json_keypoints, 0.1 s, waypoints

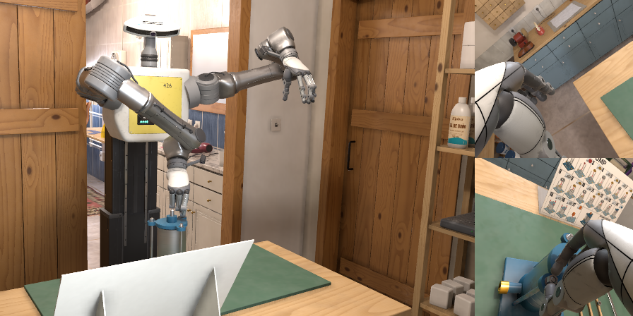R 523 -93 184, 0 1 -100, 90 -45 -1, 6, tips 17 35 121, 19 66 124, 7 48 68, -11 47 60. L 522 341 553, 0 0 -100, -100 0 0, 104, tips 9 10 133, 25 -112 135, 7 -113 135, -11 -113 131. Base. Camera 1878 -829 626, -81 56 -16, 56 83 4
{"right": {"points": [523.1, -93.8, 303.8, 510.9, -87.1, 183.9, 534.3, -98.7, 183.7], "thumb": [17.2, 34.8, 121.3], "index": [18.6, 65.7, 123.5], "middle": [7.4, 48.5, 67.5], "ring": [-10.6, 46.8, 60.2]}, "left": {"points": [521.9, 341.3, 672.7, 459.7, 341.3, 552.8, 583.4, 341.3, 552.5], "thumb": [8.8, 9.9, 133.1], "index": [24.9, -112.5, 134.8], "middle": [6.5, -112.5, 135.3], "ring": [-11.4, -113.2, 131.3]}, "base": [0.0, 0.0, 0.000]}

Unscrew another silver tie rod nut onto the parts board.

{"right": {"points": [521.9, -91.2, 302.9, 513.5, -79.9, 182.9, 530.2, -102.8, 182.9], "thumb": [17.3, 33.4, 121.2], "index": [18.6, 67.2, 123.2], "middle": [7.4, 48.0, 70.0], "ring": [-10.6, 45.9, 62.2]}, "left": {"points": [521.9, 340.3, 672.8, 459.9, 340.4, 552.8, 583.6, 340.4, 552.7]}, "base": [-0.3, 0.2, 0.000]}
